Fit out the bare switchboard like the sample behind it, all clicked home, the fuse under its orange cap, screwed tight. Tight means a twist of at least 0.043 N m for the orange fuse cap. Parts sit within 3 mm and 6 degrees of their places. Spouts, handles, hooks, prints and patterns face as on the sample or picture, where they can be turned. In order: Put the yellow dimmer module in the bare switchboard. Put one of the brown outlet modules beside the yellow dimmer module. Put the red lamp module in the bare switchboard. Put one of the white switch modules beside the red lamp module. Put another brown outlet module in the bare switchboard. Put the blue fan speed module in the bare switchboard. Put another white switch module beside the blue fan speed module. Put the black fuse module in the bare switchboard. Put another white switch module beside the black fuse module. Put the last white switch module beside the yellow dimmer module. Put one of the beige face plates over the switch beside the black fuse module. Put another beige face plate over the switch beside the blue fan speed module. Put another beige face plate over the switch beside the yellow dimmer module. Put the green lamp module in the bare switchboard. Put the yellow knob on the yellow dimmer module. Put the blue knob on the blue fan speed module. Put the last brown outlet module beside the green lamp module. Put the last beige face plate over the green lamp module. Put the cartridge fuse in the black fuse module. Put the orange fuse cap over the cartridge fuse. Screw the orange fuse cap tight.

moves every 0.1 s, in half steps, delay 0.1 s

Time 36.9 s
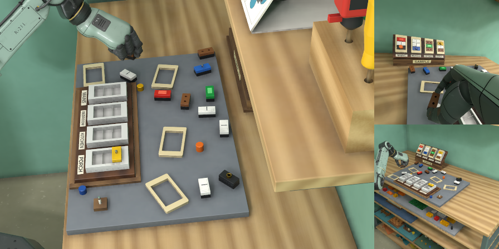C543 R449743586520593532585500447022t520528648i520585650m508552579r487549571e349719524

R483500387498536499500
R483502387497536501500
R483502387499536502500m500502499r500501499
R483502387500536500500
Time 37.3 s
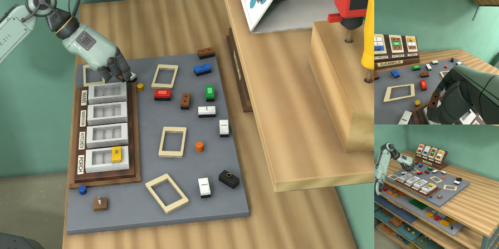C543 R445742561528593526568500427022t520528648i520585650m508553577r487550568e342721516

R483502387498536499500
R483500387497536501500
R483500387497536501500
R483502387498536499500
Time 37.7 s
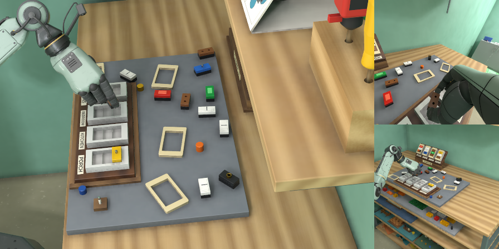C543 R441742536533593518546501411023t520528648i520585650m508554576r487551567e335721510

R483502387498536499500
R484504389497536501500
R486508401497534501500
R489518427497524501500
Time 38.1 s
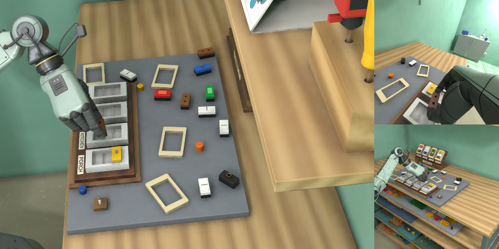C543 R437742511537593509521501402023t520528648i520585650m508555576r487551567e330721508

R493526455497516501500
R498518478
hold
R500500500
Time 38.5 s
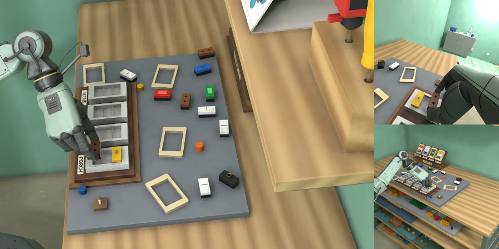C543 R435746500537593504509501400023t520528648i520585650m508555576r487551567e328721508

hold
hold
R499502502498500499500
R499506504497502497500
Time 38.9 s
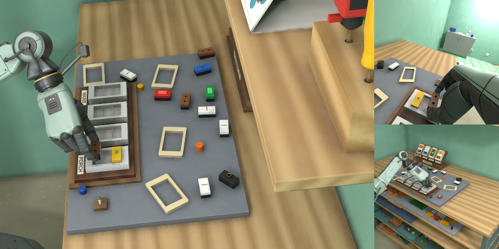C543 R435746500537593503509500400023t520528648i520585650m508555576r487551567e328721508

R497512503
R497516501500500500500
R500518500
R500516500
